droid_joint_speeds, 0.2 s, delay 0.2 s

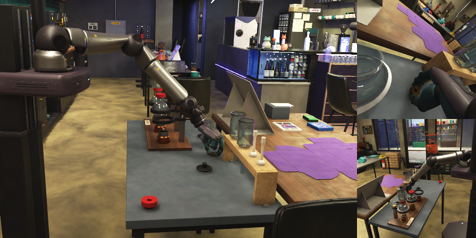R joints -48 93 -42 63 35 11 39, 663 209 14, 0 0 -100, 96 -29 0, 19, tips 15 32 123, 24 65 125, 6 65 124, -10 41 58, -21 40 52. Torso joints 825. Base. Camera 597 -1229 544, -6 96 -26, 100 7 3

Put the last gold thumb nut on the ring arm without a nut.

[0.13, -0.45, 0.31, 0.33, -0.20, -0.21, -0.46, 0.96, -0.001, -0.013, 0.005, 0.000, 0.005, 0.000, 0.002, 0.009, 0.002, 0.000, 0.005, -0.002, 0.000, 0.000, 0.000, 0.000, 0.000, 0.000, 0.00]
